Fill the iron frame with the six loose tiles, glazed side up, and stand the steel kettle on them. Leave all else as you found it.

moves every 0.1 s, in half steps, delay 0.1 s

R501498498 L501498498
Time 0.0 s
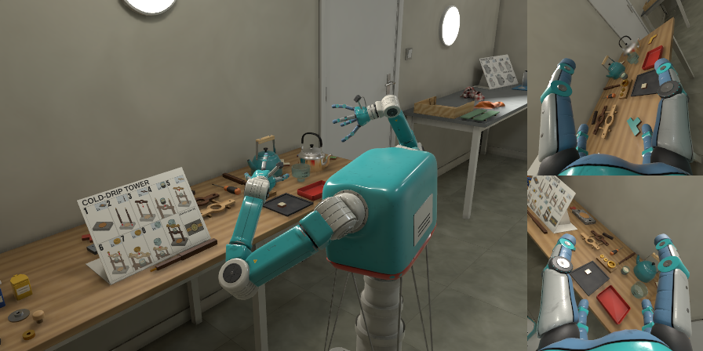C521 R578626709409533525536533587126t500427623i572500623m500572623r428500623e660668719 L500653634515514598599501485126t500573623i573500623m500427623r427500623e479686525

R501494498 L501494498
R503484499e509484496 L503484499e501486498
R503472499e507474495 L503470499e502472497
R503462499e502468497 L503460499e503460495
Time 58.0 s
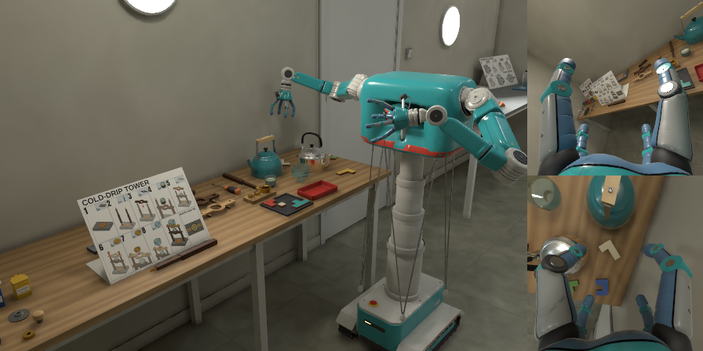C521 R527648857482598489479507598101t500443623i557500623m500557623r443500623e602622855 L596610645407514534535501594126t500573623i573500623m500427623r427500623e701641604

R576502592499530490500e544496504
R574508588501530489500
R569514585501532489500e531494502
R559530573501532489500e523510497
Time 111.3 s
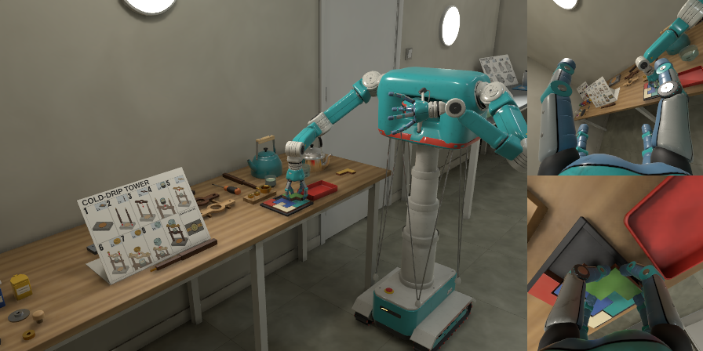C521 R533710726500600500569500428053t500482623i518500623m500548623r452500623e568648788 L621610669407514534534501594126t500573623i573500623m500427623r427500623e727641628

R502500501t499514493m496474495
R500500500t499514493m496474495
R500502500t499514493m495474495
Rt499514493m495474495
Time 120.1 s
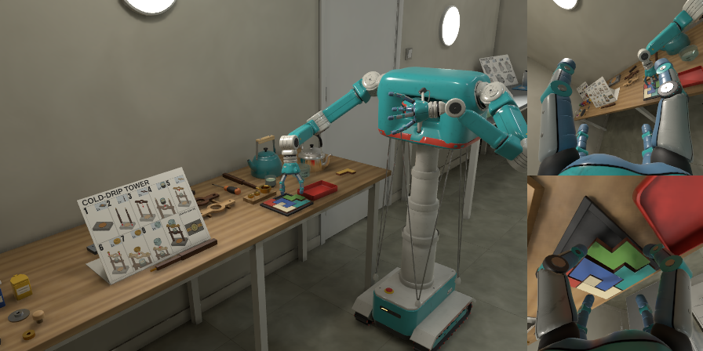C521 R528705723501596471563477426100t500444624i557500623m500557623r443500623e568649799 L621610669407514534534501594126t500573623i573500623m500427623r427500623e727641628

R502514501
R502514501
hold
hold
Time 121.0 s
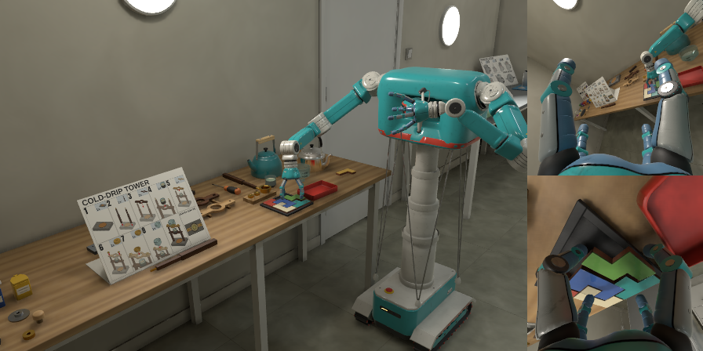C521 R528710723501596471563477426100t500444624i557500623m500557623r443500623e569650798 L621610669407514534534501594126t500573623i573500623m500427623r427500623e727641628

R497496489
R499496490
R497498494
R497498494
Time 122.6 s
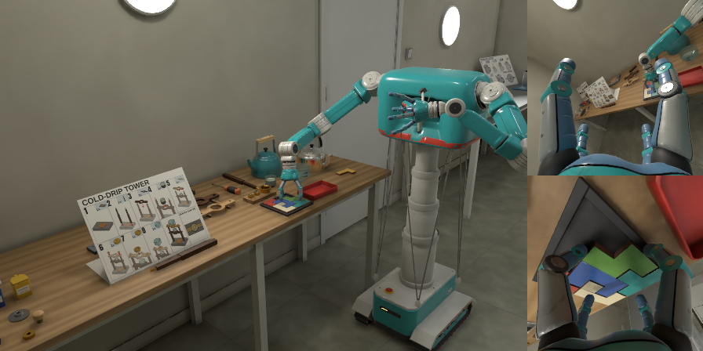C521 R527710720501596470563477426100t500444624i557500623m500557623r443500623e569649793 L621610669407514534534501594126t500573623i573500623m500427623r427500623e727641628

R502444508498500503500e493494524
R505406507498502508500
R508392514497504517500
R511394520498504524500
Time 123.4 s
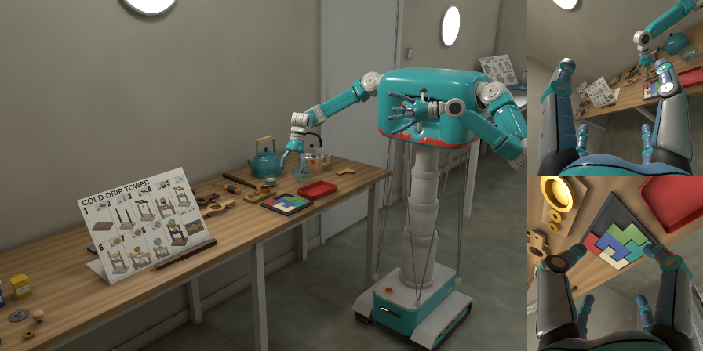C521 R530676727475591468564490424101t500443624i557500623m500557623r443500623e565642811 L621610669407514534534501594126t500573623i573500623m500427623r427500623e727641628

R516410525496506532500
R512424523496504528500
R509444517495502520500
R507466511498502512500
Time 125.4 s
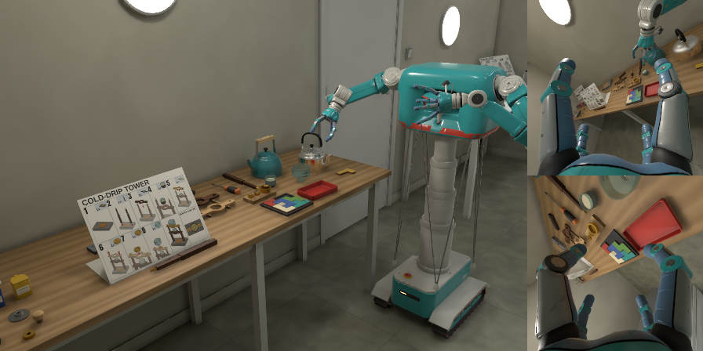C521 R568652767448578465561505421102t500443624i557500623m500557623r443500623e598634854 L656609702407514534534501594126t500573623i573500623m500427623r427500623e761641661

B480500500
hold
hold
hold
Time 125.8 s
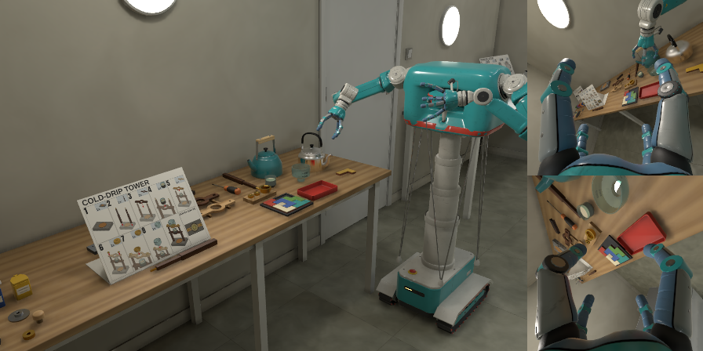C521 R575652773448578465561505421102t500443624i557500623m500557623r443500623e605634860 L663609709407514534534501594126t500573623i573500623m500427623r427500623e768641667

hold
hold
hold
hold
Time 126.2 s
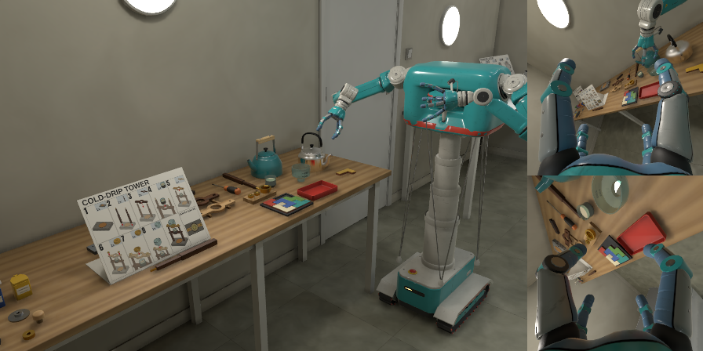C521 R575652773448578465561505421102t500443624i557500623m500557623r443500623e605634860 L663609709407514534534501594126t500573623i573500623m500427623r427500623e768641667

hold
hold
R526520531507500488500
R551542559515500478500
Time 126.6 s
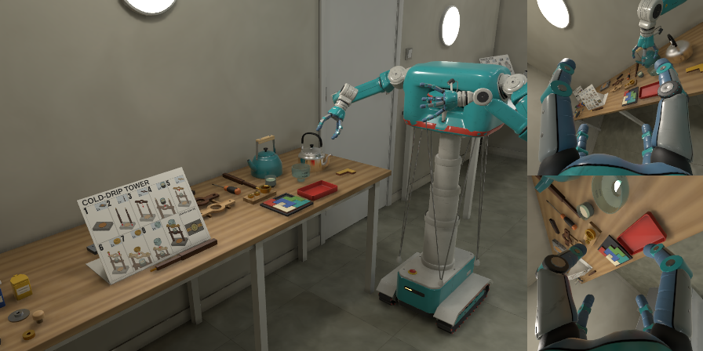C521 R575652773448578465561505421102t500443624i557500623m500557623r443500623e605634860 L663610708407514534534501594126t500573623i573500623m500427623r427500623e768641667

R560550571517500475500
R559550570518502473500
R559550566518502473500
R558552568518500473500
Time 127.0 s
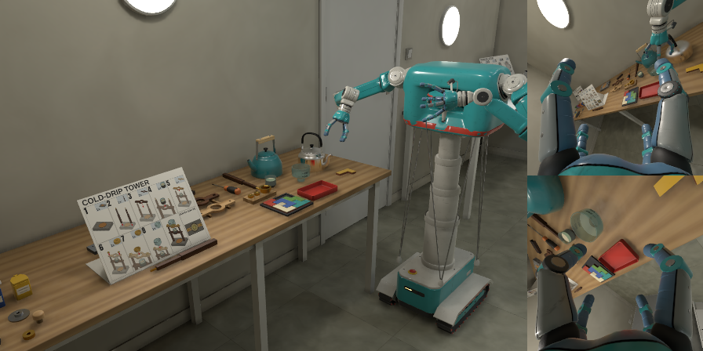C521 R587663787463590475561503421102t500443624i557500623m500557623r443500623e609635870 L663609708407514534534501594126t500573623i573500623m500427623r427500623e768641667

R556554567518500473500
R553556560518502473500
R544566548518502473500
R532574537517500475500
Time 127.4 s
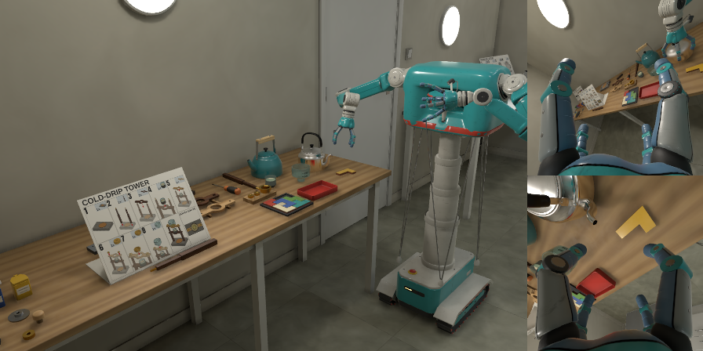C521 R600676802482598488561502421102t500443624i557500623m500557623r443500623e615636879 L663609708407514534534501594126t500573623i573500623m500427623r427500623e768641667

R522576526514500480500
R513568514511500485500
R506550506506500490500
R502530501503500495500
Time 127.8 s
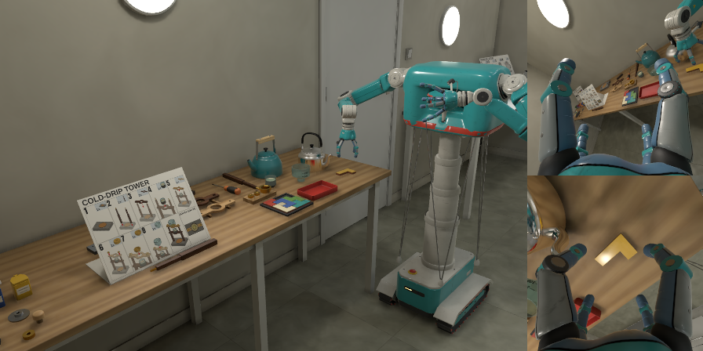C521 R605693808498600499561500421102t500443624i557500623m500557623r443500623e618641880 L663610708407514534534501594126t500573623i573500623m500427623r427500623e768641667

R502514501
hold
hold
Rt500509500i501500500m500493500r499500500
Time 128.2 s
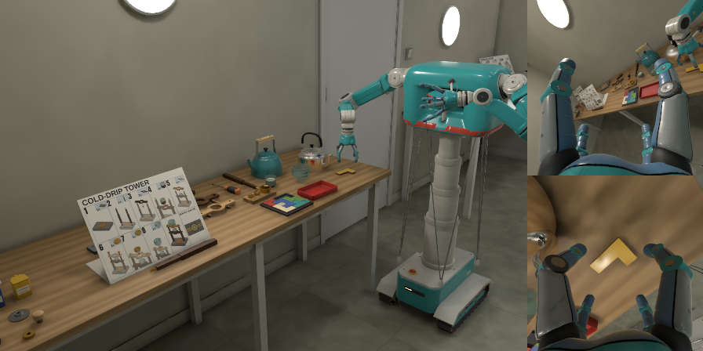C521 R605697808500600500561500421102t500443624i557500623m500557623r443500623e619643879 L663610708407514534534501594126t500573623i573500623m500427623r427500623e768641667

Rt500515501m500490501
Rt500515501m500490501
Rt500515500m500490500
Rt500515499m500490500
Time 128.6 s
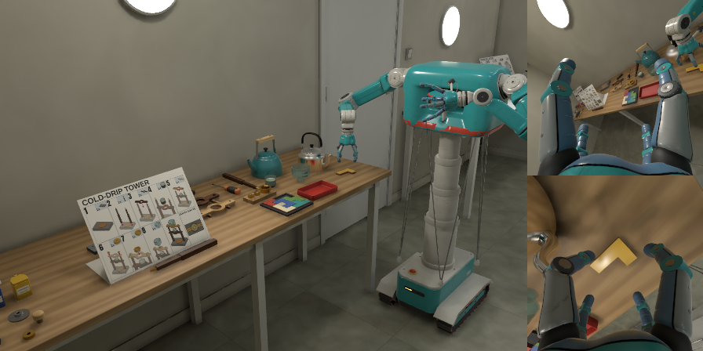C521 R605697808500600500561500421078t500457625i558500623m500548624r443500623e619643879 L663610708407514534534501594126t500573623i573500623m500427623r427500623e768641667

Rt500513499m500490500
Rm500492500
Rm500492500
Rm500492500
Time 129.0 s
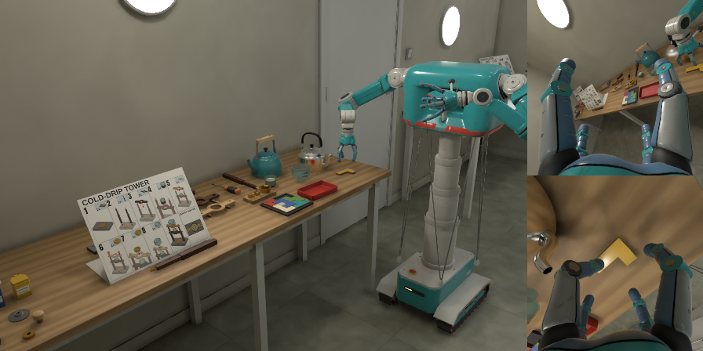C521 R605697808500600500561500421053t500471624i558500623m500538624r442500623e619643879 L663610708407514534534501594126t500573623i573500623m500427623r427500623e768641667

Rm500492499
Rm500494499
Rm500496499
R499504502
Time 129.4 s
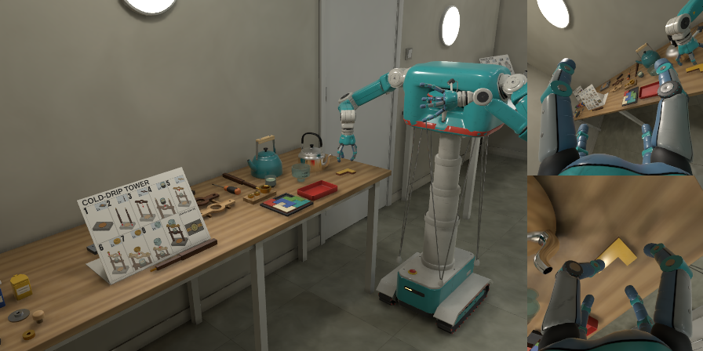C521 R605697808500600500561500421045t500472624i558500623m500530623r442500623e619643879 L663610708407514534534501594126t500573623i573500623m500427623r427500623e768641667

R491530504500502500500
R485556505
R487562506500502500500
R492554507
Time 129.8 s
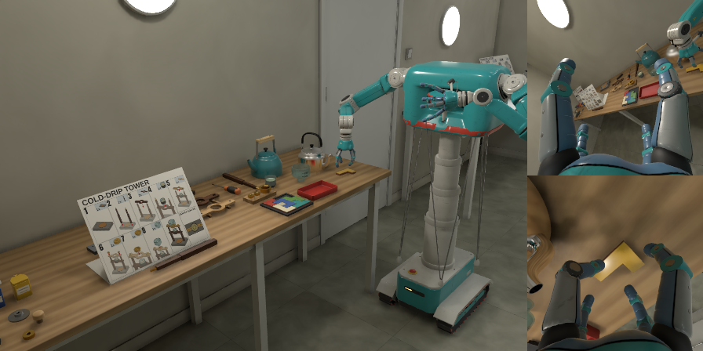C521 R603706809500600500560500420044t500472624i558500623m500529623r442500623e621646879 L663610708407514534534501594126t500573623i573500623m500427623r427500623e768641667

R496542502
R499528502
R500516500
R502510501
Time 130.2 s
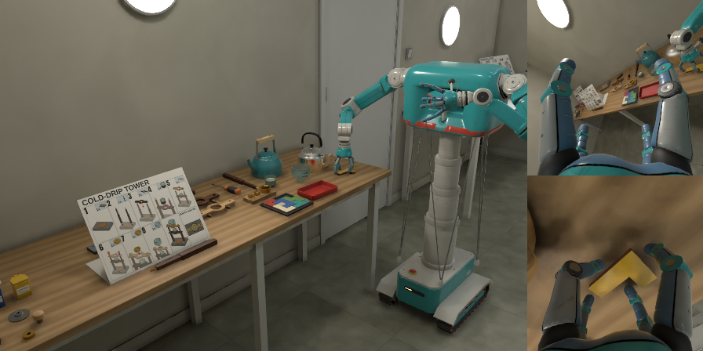C521 R601715809500600500560500420044t500472624i558500623m500529623r442500623e623649877 L663610708407514534534501594126t500573623i573500623m500427623r427500623e768641667

hold
hold
hold
R500496500t500506500i496500500m500495500r504500500
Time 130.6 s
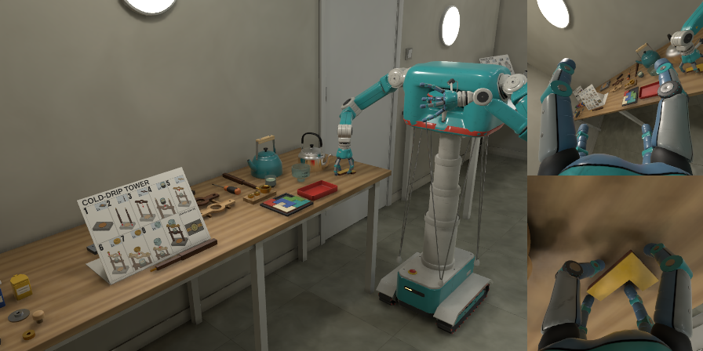C521 R602716809500600500560500420044t500472624i558500623m500529623r442500623e623650877 L663610708407514534534501594126t500573623i573500623m500427623r427500623e768641667

hold
R500496500t500506500i496500500m500495500r504500500
Rt500506500i496500500m500495500r504500500
Rt500506500i496500500m500495500r504500500
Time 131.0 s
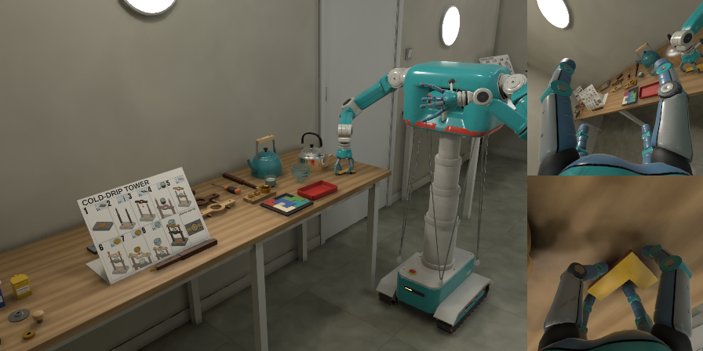C521 R601715809500600500560500420033t500478624i554500623m500524623r446500623e623650877 L663610708407514534534501594126t500573623i573500623m500427623r427500623e768641667

Rt500506500i496500500m500495500r504500500
Ri495500500m500495500r504500500
Rt500501499i495500500m500500499r499500500
Ri495500500r499500500
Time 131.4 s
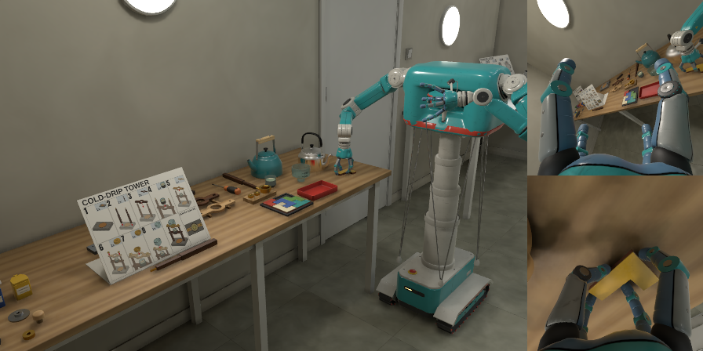C521 R601715809500600500560500420026t500482624i549500623m500521624r449500623e623650877 L663610708407514534534501594126t500573623i573500623m500427623r427500623e768641667

Rt500506498i497500500m500494498r504500500
Rt500512495i488500499m500485494r515500499
Rt500517492i478500497m500477489r525500497
Rt500518490i475500495m500475486r527500496
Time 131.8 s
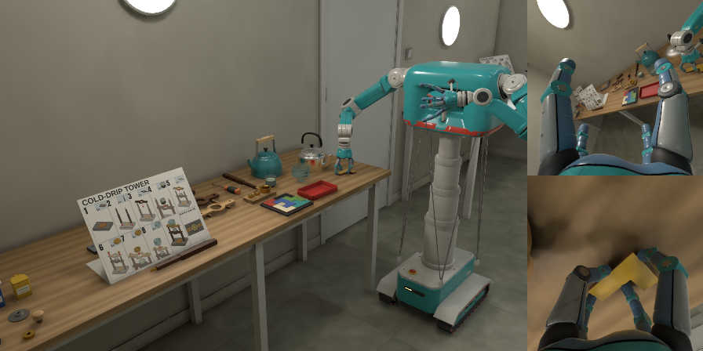C521 R601715809500600500560500420024t500483624i547500623m500520623r450500623e623650877 L663610708407514534534501594126t500573623i573500623m500427623r427500623e768641667

Rm500475487
hold
Rt500517491i476500496
hold
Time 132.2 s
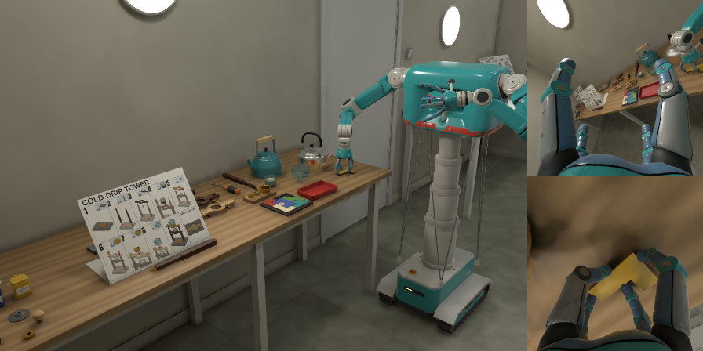C521 R601715809500600500560500420023t500484623i547500623m500520623r450500623e623650877 L663610708407514534534501594126t500573623i573500623m500427623r427500623e768641667

R502488501
R504450498
R504408493
R500392484498500503500
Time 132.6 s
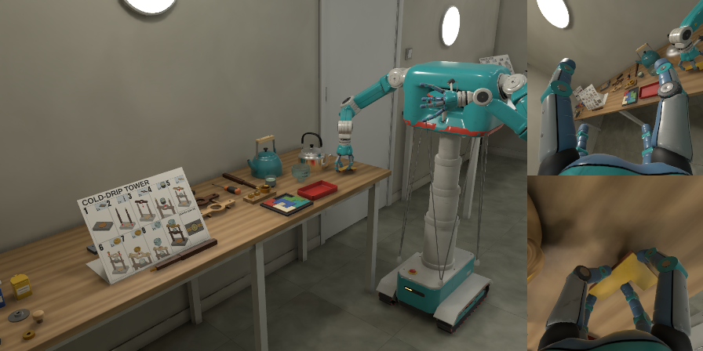C521 R602708809500600500560500420023t500484623i547500623m500520623r450500623e622648878 L663610708407514534534501594126t500573623i573500623m500427623r427500623e768641667

R493396475496500507500
R483406465491500511500
R469414454487498518500
R456422445483498525500
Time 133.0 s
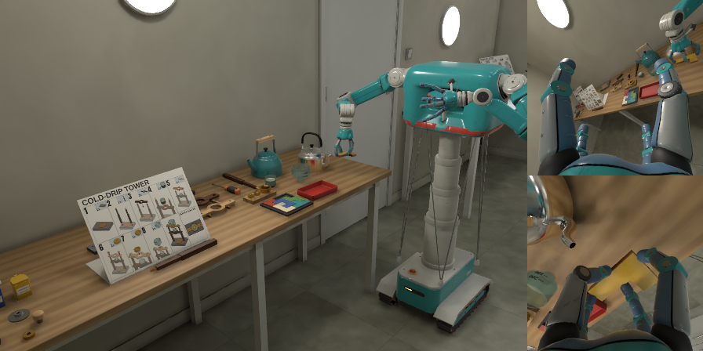C521 R599687802492600495560500420023t500484623i547500623m500520623r450500623e616641876 L663610708407514534534501594126t500573623i573500623m500427623r427500623e768641667

R450428439481498529500
R446428437480498530500
R446430437480498530500
R446430437480498530500
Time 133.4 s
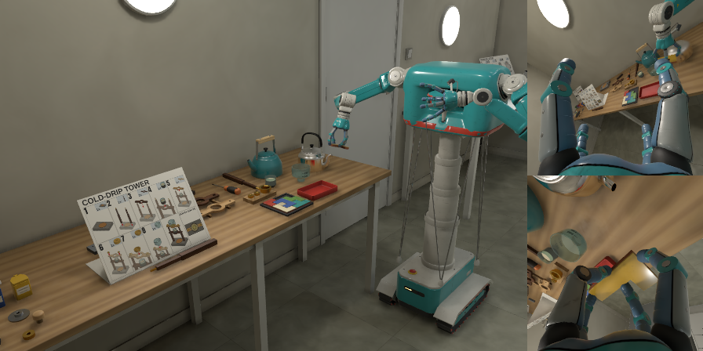C521 R587671788471594481561503421023t500484623i547500623m500520623r450500623e611638869 L663610708407514534534501594126t500573623i573500623m500427623r427500623e768641667

R448430438481498529500e478484462
R452438443484498528500e479484467
R459446451486498524500e485490470
R472462468490498517500i476501495m500476487r525501496
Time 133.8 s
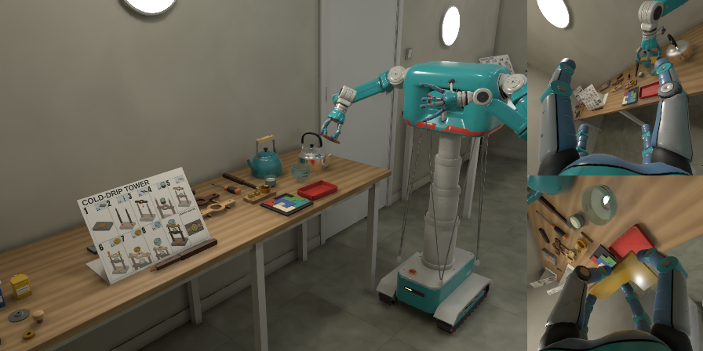C521 R576657775453583469561505421023t500484623i547500623m500520623r450500623e606635861 L663610708407514534534501594126t500573623i573500623m500427623r427500623e768641667

R483474481494498510500i476501495r525501496
R493486492497500505500i476501495r525501496
Ri476501495r525501496
Ri476501495r525501496
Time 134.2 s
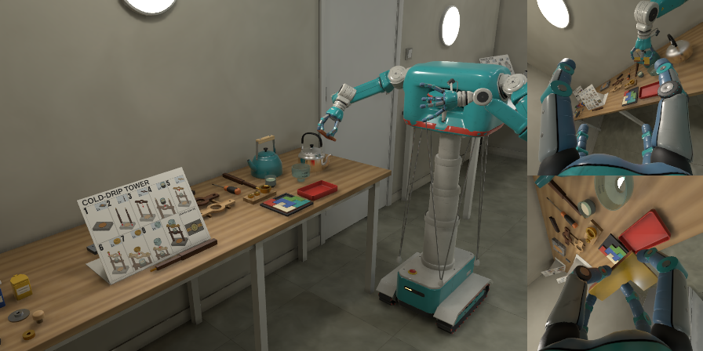C521 R572652771448578465561506421023t500484623i547500623m500520623r450500623e604634857 L663610708407514534534501594126t500573623i573500623m500427623r427500623e768641667

Rt500516492i476501496r525501497
Ri476501496r525501496
Ri476502495r525502496 B506500500
Ri476502495r525502496 B518500500
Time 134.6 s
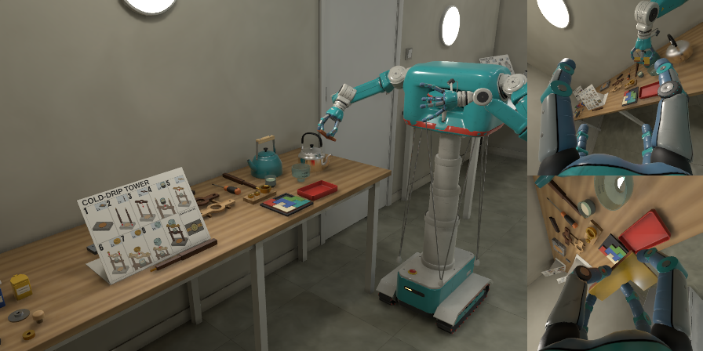C521 R572652771448578465561506421023t500484623i547500623m500520623r450500623e604634857 L663609708407514534534501594126t500573623i573500623m500427623r427500623e768641667

Ri476502495r525502496 B530500500
Ri476502495r525502496 B540500500
Ri476502496r525502496 B550500500
Ri476502496r525502496 B557500499
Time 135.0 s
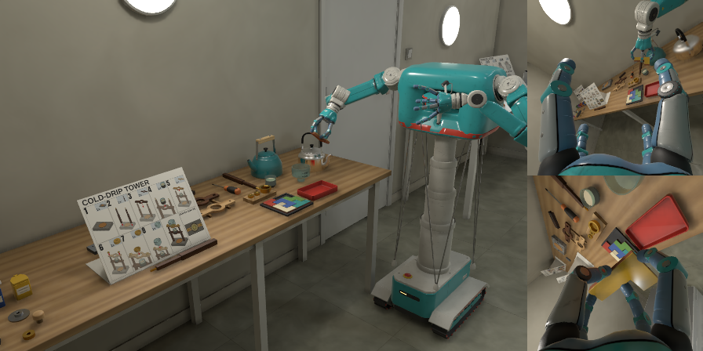C521 R561652761448578465561506421023t500484623i547500623m500520623r450500623e595634849 L652609698407514534534501594126t500573623i573500623m500427623r427500623e759641659

Ri476502496r525502496 B561500499
Ri476502496r525502496 B562500499
Ri476502496r525502496 B561500499
Ri476502496r525502496 B558500499
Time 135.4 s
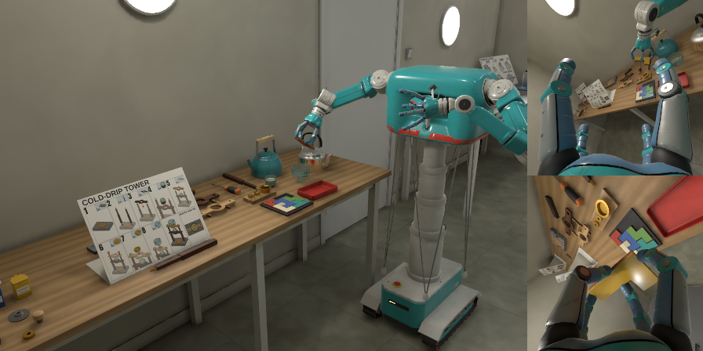C521 R542652742448578465561506421023t500484623i547500623m500520623r450500623e576634831 L632610679407514534534501594126t500573623i573500623m500427623r427500623e740641641

Ri476502496m500476488r525502496 B551500499
Ri476502495r525502496 B540500499
Ri476502495r525502496 B529500500
Ri476502495r525502496 B517500501
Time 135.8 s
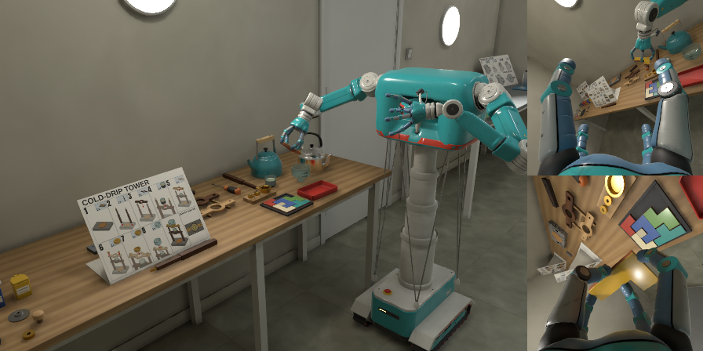C521 R527653728448578466561506421023t500484623i547500623m500520623r450500623e561634816 L617610665407514534535501594126t500573623i573500623m500427623r427500623e724641625

Ri476502495r525502496
Ri476502495r525502496
Ri476502495r525502496
Ri476502495r525502496
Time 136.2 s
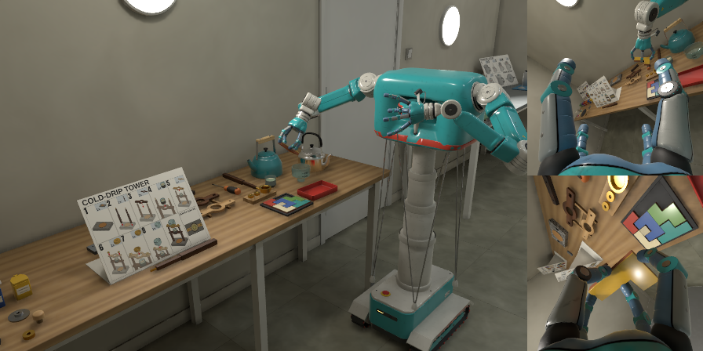C521 R525652727447578466561506421023t500484623i547500623m500520623r450500623e558634813 L616609664407514534535501594126t500573623i573500623m500427623r427500623e721641622

Ri476502495r525502496
Ri476502495r525502496
Ri476503495r525503496
Ri476503495r525503496
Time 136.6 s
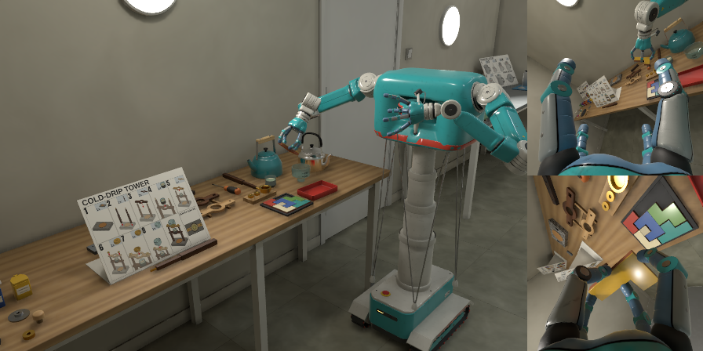C521 R525652727448578466561506421023t500484623i547500623m500520623r450500623e558634813 L616610664407514534535501594126t500573623i573500623m500427623r427500623e721641622

Rt500515492i476503495r525503496
Ri476503495r525503496
R498520503505500491500i476503495r525503496 B500500500
R486566508519498474500i476503495r525503496
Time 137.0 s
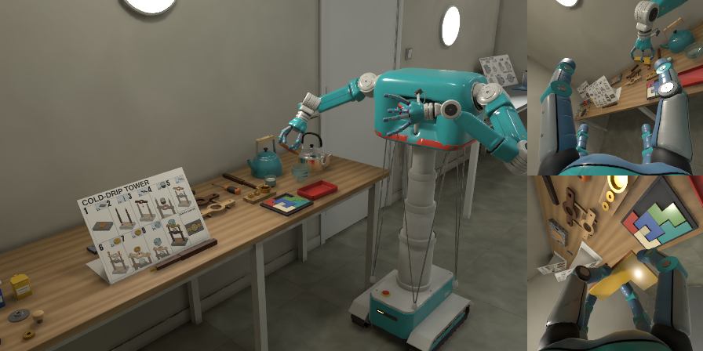C521 R525653727448578466561506421023t500484623i547500623m500520623r450500623e558634813 L616610664407514534535501594126t500573623i573500623m500427623r427500623e721641622

R477602512526496462500i476503495r525503496
R474612513529496457500i476503495r525503496
R477612512528496459500i476503495r525503496
R480612511526496462500i476503495r525503496
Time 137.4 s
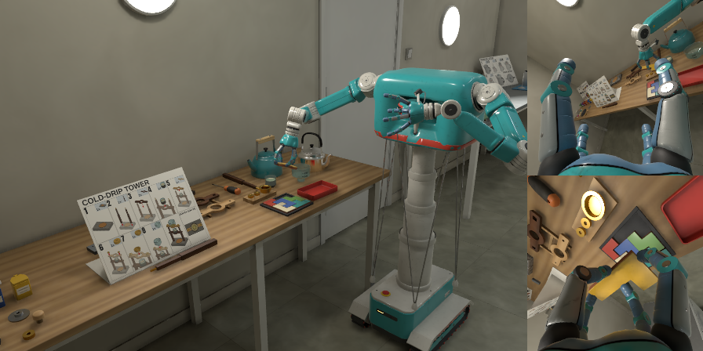C521 R520676729474595483565504424023t500484623i547500623m500520623r450500623e558637807 L616610664407514534535501594126t500573623i573500623m500427623r427500623e721641622

R482608511523496467500i476503495r525503496
R486596508517498475500i476503495r525503496
R492576507512500484500i476503495r525503496
R497550505508500491500t500515493i476503495r525503496
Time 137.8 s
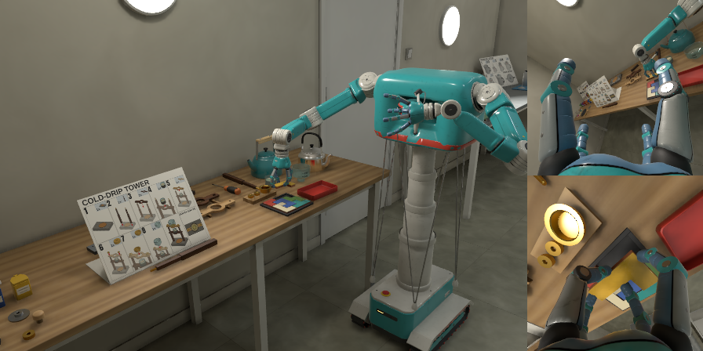C521 R517700731497600498567500426023t500484623i547500623m500520623r450500623e558641794 L616610664407514534535501594126t500573623i573500623m500427623r427500623e721641622

R498524503i476503495r525503496
Ri476503495r525503496
R502498501i476503495r525503496
Ri476503495r525503496
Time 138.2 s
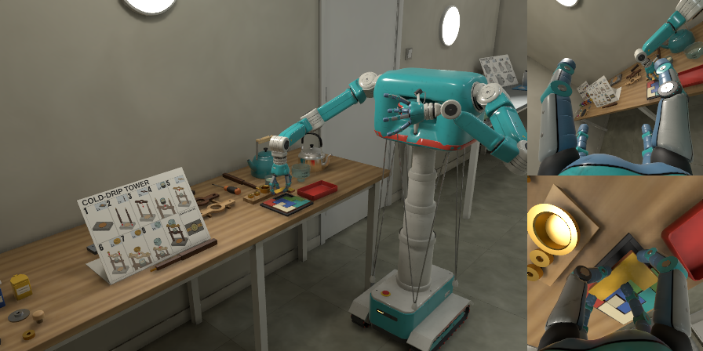C521 R517705732500600500567500426023t500484624i547500623m500520623r450500623e559643790 L616610664407514534535501594126t500573623i573500623m500427623r427500623e721641622

Ri476503495r525503496
R501504503i476503495r525503496
R501516503i476503495r525503496
R502520504i476503495r525503496
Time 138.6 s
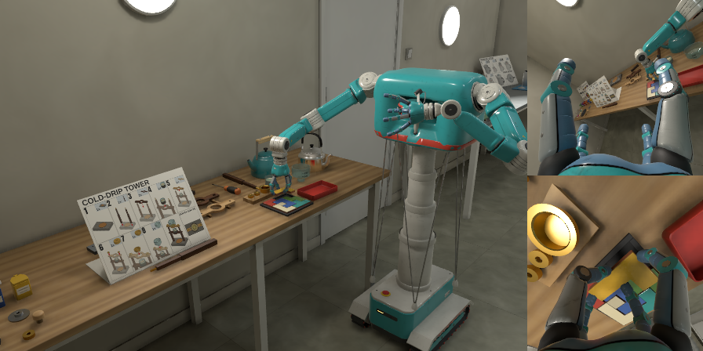C521 R517706732500600500567500426023t500484624i547500623m500520623r450500623e559643790 L616610664407514534535501594126t500573623i573500623m500427623r427500623e721641622

R502514504i476503495r525503496
R502506501500498500500i476503495r525503496
R502500501i476503495r525503496
R502498501500500500500i476503495r525504496
